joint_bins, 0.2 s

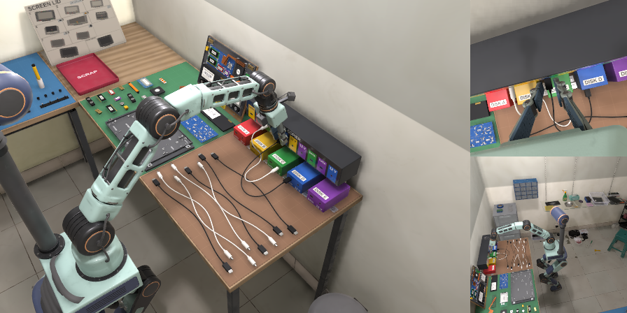R joints -4 41 -5 61 4 58 -1, 738 23 132, 34 1 -94, 1 -100 0, 27. Torso joints 234. Base. Camera -32 -771 1082, 42 59 -69, 80 -59 -1

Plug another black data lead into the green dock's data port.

129 123 129 128 128 133 124 50 128 128 128 128
